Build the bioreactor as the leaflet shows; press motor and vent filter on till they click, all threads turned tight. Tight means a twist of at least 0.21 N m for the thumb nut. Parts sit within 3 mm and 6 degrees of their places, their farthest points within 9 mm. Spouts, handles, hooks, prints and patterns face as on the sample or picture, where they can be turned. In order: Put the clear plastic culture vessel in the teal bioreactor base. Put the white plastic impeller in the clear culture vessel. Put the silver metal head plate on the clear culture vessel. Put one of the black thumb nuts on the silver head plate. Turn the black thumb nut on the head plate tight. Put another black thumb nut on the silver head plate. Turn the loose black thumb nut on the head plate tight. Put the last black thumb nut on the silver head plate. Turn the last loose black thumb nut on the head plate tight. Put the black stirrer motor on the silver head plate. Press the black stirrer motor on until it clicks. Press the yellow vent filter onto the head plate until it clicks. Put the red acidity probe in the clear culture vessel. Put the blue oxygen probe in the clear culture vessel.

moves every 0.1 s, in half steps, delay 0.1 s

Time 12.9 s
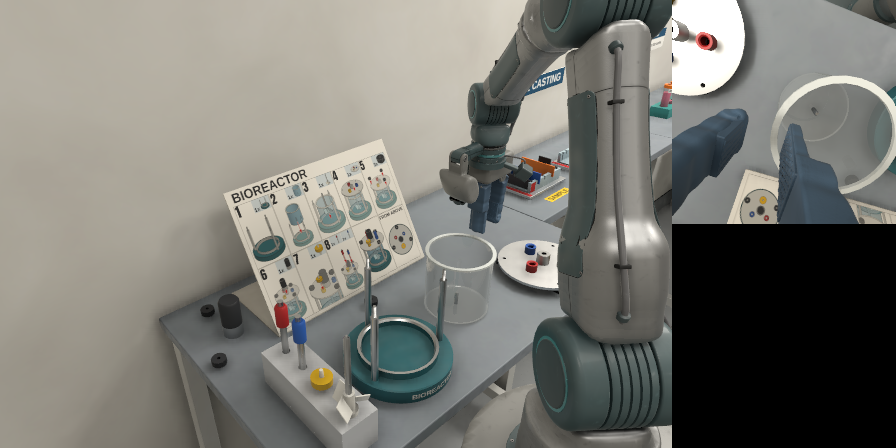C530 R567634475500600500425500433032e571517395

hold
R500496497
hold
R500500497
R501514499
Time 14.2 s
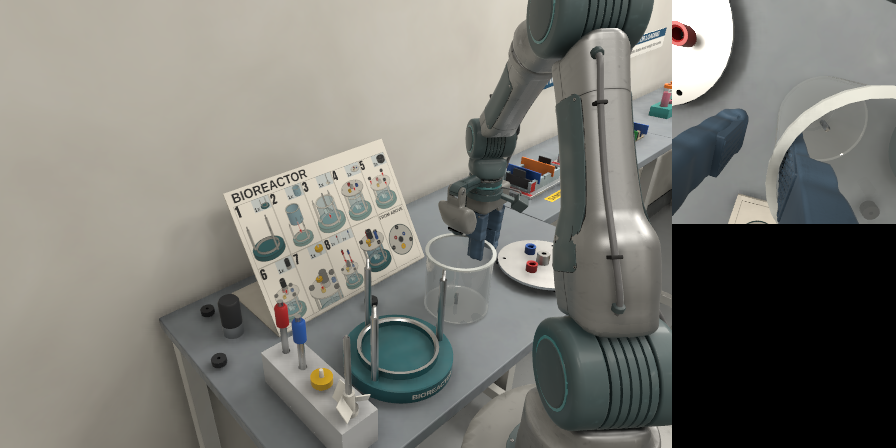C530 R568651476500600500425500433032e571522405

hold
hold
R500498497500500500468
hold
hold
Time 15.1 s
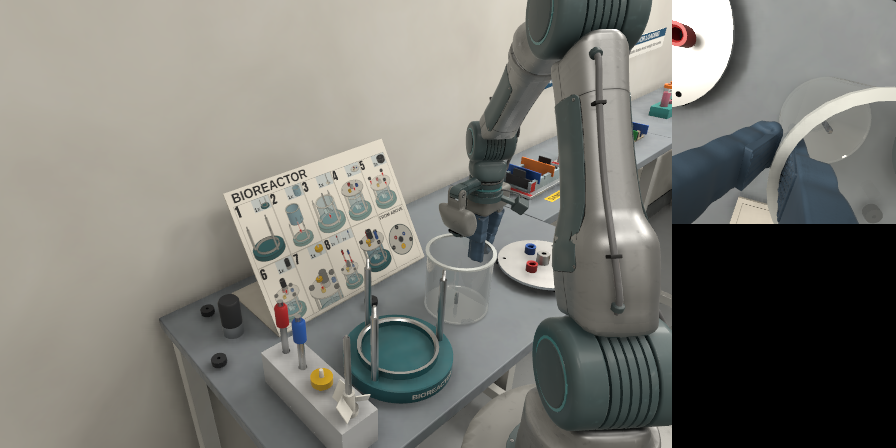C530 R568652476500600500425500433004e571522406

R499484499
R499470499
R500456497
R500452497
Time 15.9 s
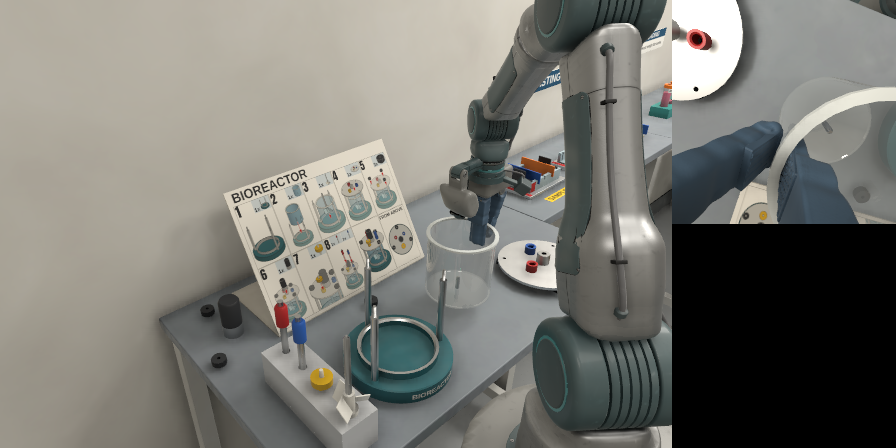C530 R568642476500600501425500433004e571519400

hold
R495482493
R490464491
R481438483500498500500
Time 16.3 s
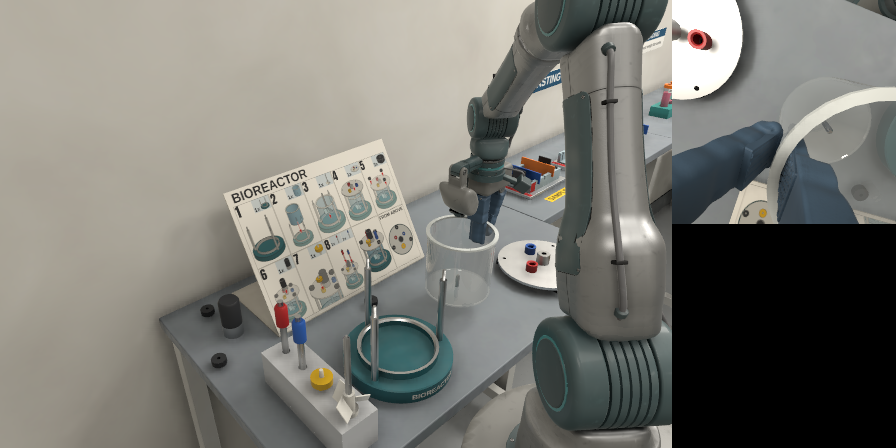C530 R567639475500600501425500433004e571518398

R475418477
R469404472499498501500
R467402470499498501500
R466404466
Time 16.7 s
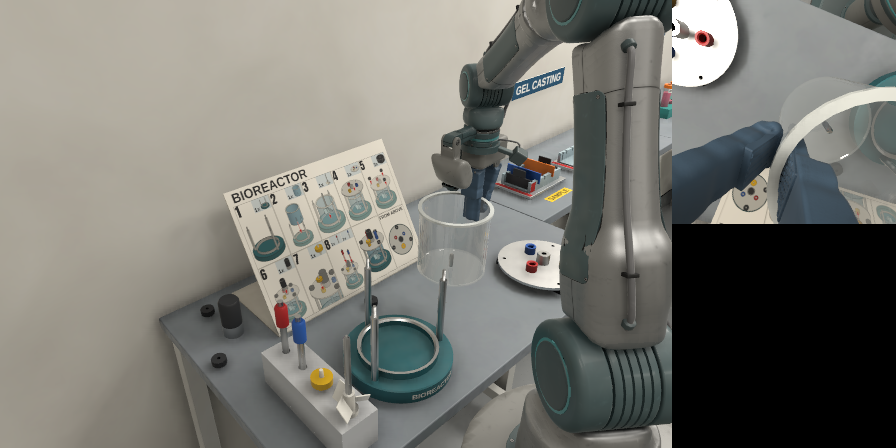C530 R561620470500600501427501432004e569513385

R462406462
R460412455499498501500
R457416449
R453426442
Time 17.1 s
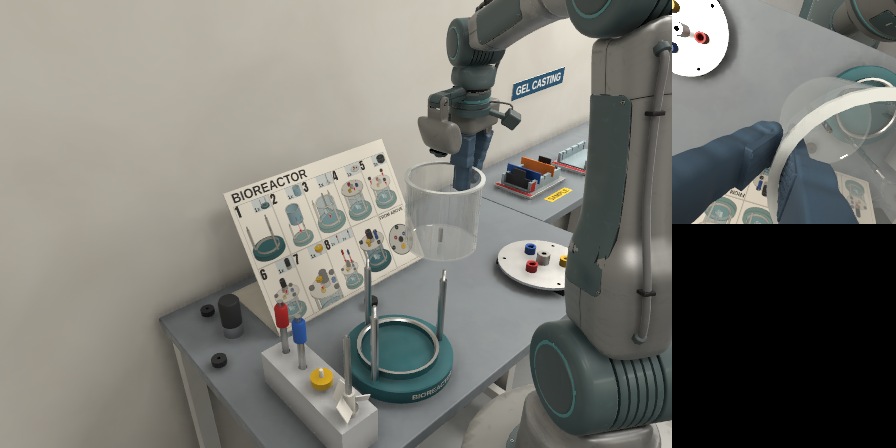C530 R553601461500600501427501431004e569510371

R448436432
R442456424
R440478421499498501500
R442510427
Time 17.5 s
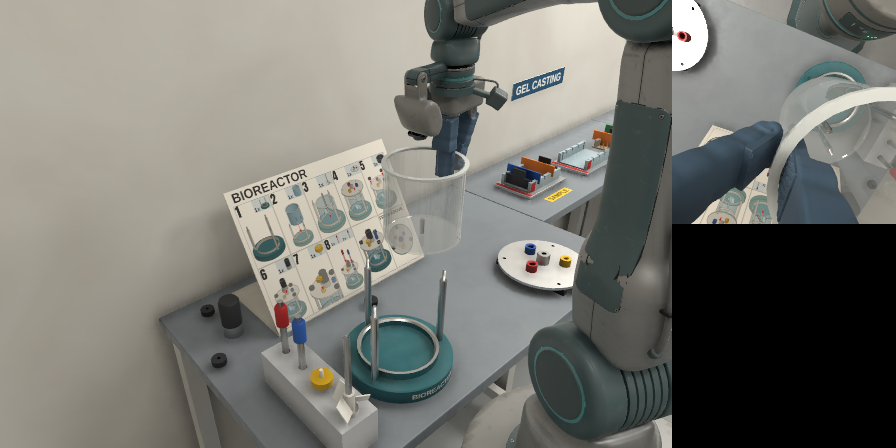C530 R541592446500600501428501431004e571508358

R452534438
R469538460
R487530479
R497518492
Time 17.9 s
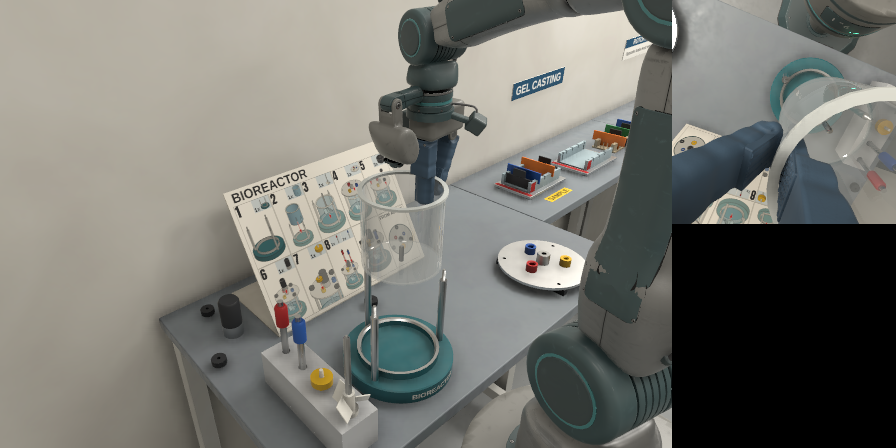C530 R533599437500600501428501431004e573508354

R500508497
hold
hold
hold
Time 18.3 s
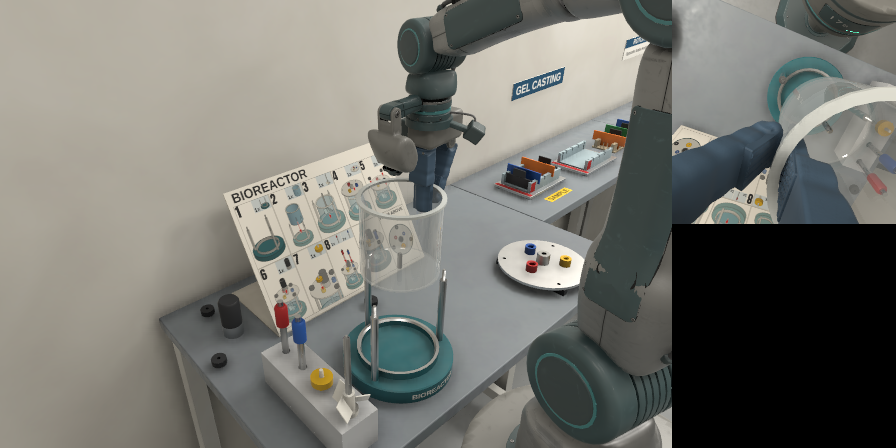C530 R533601437500600500428500431004e572508355

R500504497
R500514497
R500534497
R503552497
R503568497
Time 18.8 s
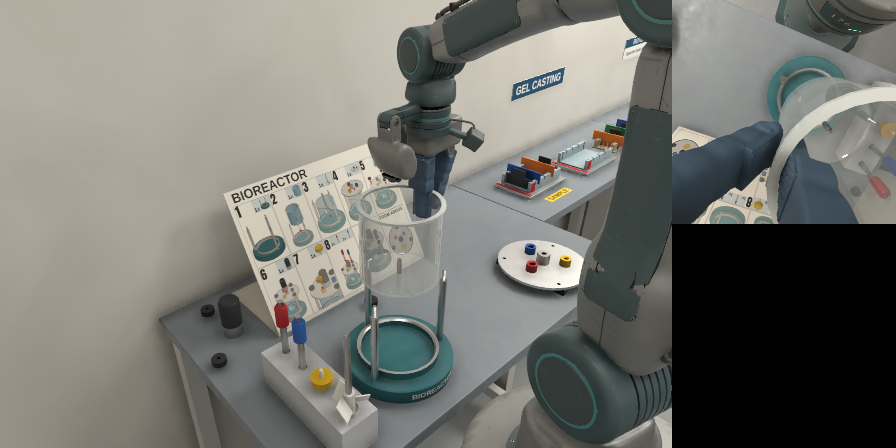C530 R533606437500600500428500431004e571508357

R501578496
R500582497
R500580497
R501576499
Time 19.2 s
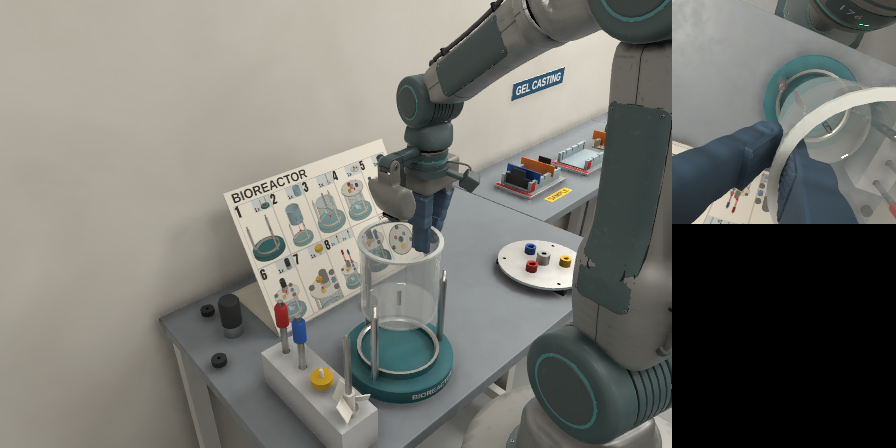C530 R533624437500600500428500431004e567509365

R501568496
R501546496
R500526497
R501516499
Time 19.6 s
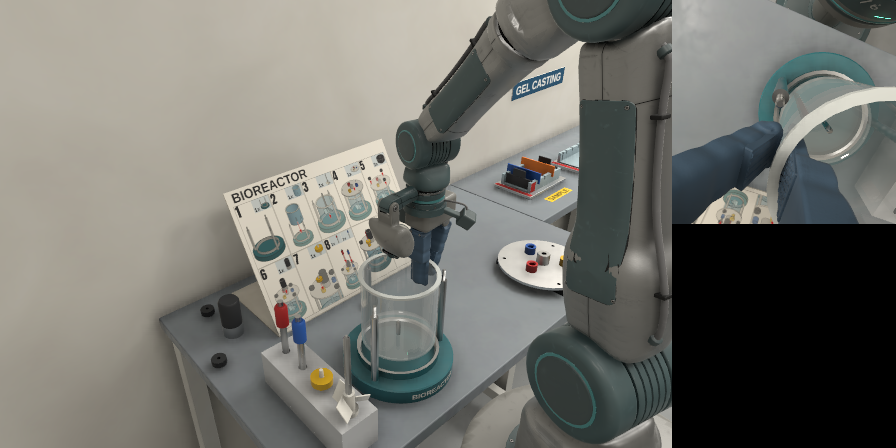C530 R533638437500600500428500431004e564510373

R501516499
R500516497
R500516497
R500516497
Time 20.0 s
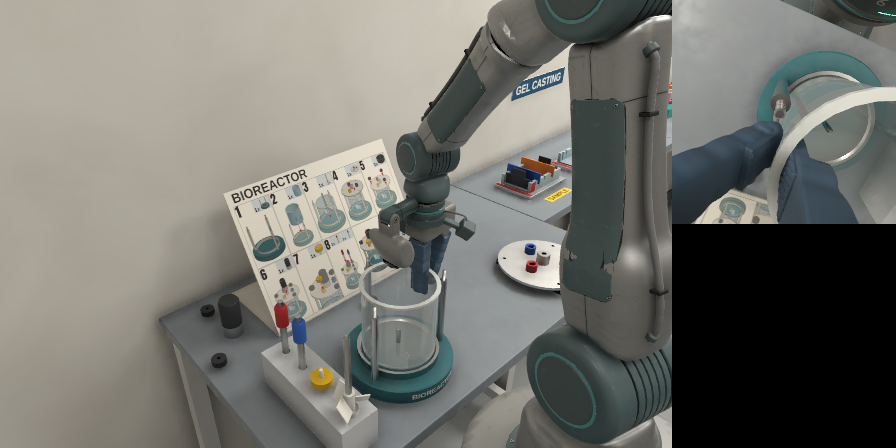C530 R533642437500600500428500431004e562511376

R500514497
R501506499
hold
hold
